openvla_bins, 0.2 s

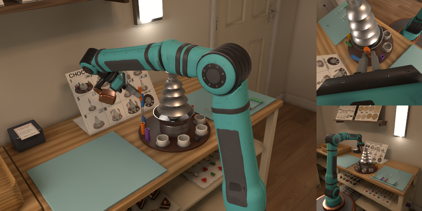R -87 -49 1198, 74 54 40, 13 46 -88, 12. Camera 729, -5 -88 -47

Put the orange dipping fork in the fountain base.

128 133 132 127 129 127 14
